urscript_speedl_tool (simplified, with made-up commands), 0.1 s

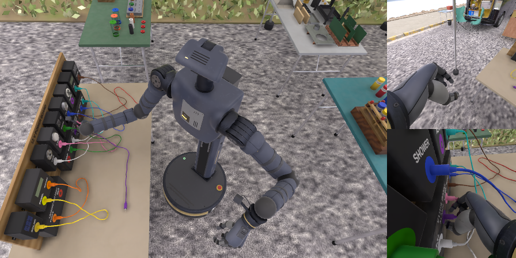R -631 1203 782, -63 77 -7, 12 19 97, 13, tips 13 27 124, 16 67 125, 7 43 68, -10 42 59, -22 40 54. L 148 942 166, -49 85 19, 36 0 93, 14, tips 15 -26 125, 15 -67 125, 7 -43 74, -10 -40 66, -21 -39 60. Base. Camera 2057, 5 82 56, 100 -6 0

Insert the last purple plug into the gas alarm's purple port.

right: speedl(in_tool([-0.027, 0.006, -0.048, 0.00, 0.00, 0.00]), a=5)
right: rq_move(219)
right: set_thumb([0.000, 0.000, 0.000])
right: set_index([-0.007, -0.010, 0.002])
right: set_middle([0.000, 0.000, 0.000])
right: set_ring([0.000, 0.000, 0.000])
right: set_little([0.000, 0.000, 0.000])
left: speedl(in_tool([0.000, 0.000, 0.000, 0.00, 0.00, 0.00]), a=5)
left: rq_move(219)
left: set_thumb([0.000, 0.000, 0.000])
left: set_index([0.000, 0.000, 0.000])
left: set_middle([0.000, 0.000, 0.000])
left: set_ring([0.000, 0.000, 0.000])
left: set_little([0.000, 0.000, 0.000])
set_base([0.000, 0.000, 0.00])
